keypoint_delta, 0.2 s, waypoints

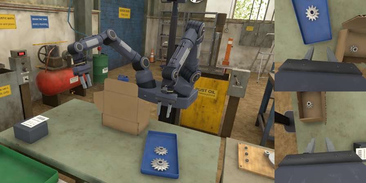R -277 390 1133, 31 94 -14, -42 1 -91, 36. L 170 482 986, -8 98 -17, -91 0 42, 43. Base. Camera 612, 2 34 94, 100 -6 0

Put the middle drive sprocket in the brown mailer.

L533500468501499499501499499 B500500500
